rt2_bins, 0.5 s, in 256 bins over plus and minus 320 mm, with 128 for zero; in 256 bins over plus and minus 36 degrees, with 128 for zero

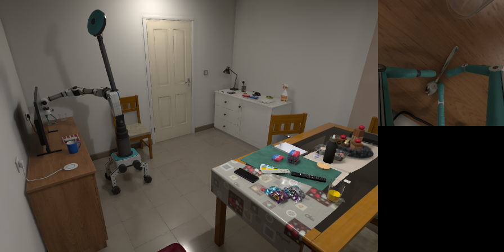R 709 -414 789, 0 0 -100, -24 97 -1, 27, tips 0 -20 168, 18 10 167, -17 10 167. Base. Camera 555 2446 1718, -48 -79 -37, -85 53 -1

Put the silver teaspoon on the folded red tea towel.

0 128 128 128 128 128 128 230 128 130 128 126 127 128 129 127 129 128 128 128
